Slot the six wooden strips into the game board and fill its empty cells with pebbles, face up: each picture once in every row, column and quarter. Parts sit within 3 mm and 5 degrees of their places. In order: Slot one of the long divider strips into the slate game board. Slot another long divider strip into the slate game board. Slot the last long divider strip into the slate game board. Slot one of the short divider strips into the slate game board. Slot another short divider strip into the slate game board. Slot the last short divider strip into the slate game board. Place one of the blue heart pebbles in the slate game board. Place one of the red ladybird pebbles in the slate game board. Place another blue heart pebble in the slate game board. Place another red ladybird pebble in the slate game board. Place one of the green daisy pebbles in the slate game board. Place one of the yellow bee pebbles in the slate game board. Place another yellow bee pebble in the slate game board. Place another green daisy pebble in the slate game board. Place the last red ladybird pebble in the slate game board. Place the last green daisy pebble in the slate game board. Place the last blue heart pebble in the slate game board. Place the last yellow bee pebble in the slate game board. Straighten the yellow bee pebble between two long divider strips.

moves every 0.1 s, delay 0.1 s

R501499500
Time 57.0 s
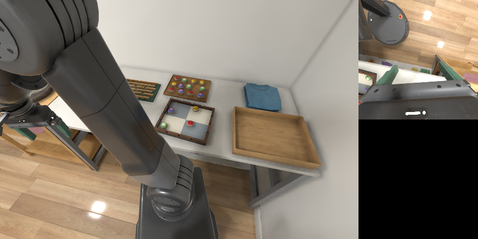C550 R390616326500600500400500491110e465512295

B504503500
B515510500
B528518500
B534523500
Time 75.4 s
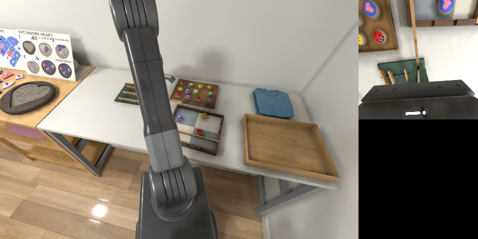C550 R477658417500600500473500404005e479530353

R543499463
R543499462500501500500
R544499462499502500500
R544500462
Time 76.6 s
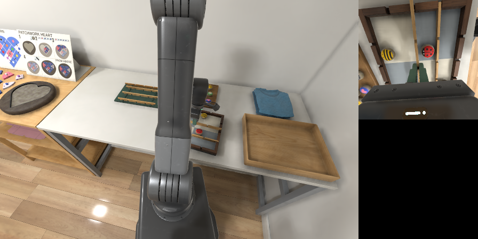C550 R522663378500600500468500405005e502521342

hold
hold
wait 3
R498500500
hold
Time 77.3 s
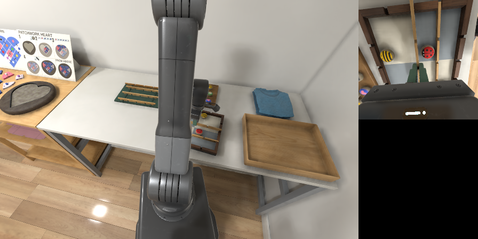C550 R522663378500600500468500405005e502521342

hold
hold
R500505499
R500511499
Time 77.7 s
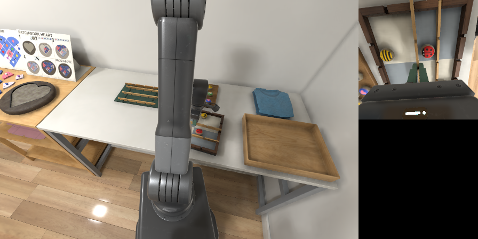C550 R522664378500600500468500405005e502522343

R500513499
R499510499
R499509499
R500507499
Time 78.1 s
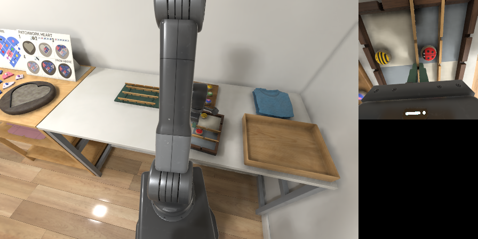C550 R522669378500600500468500405005e502525348

R500504499
hold
hold
R500499499
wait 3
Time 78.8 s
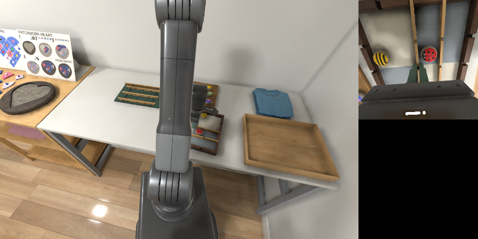C550 R522670378500600500468500405005e502525349

R500500500500500500515
hold
hold
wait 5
R499493499
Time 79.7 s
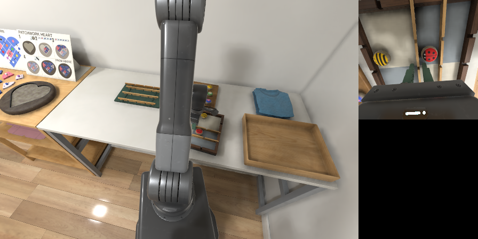C550 R522670378499600500468500405020e502526349

R498484500
R492474507500499500500
R484468516
R474472527500499499500
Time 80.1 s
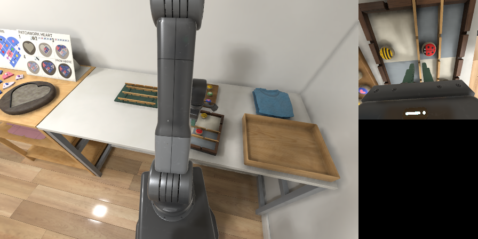C550 R520662380499600500468500405020e501522344

R467482535500499500500
R463492539500498500500
R462498540
R461500540500499500500
